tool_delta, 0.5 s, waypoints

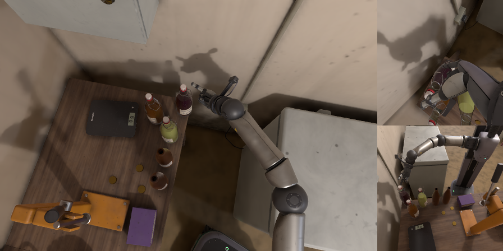R 33 799 373, -77 18 61, 27 96 6, 64, tips 12 -10 103, 18 96 101, 5 36 63, -9 34 55. Camera 1037, 0 96 28, 100 0 0

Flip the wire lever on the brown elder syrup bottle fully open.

R481523536500500500501t500500500i500503499m500500500r500500500
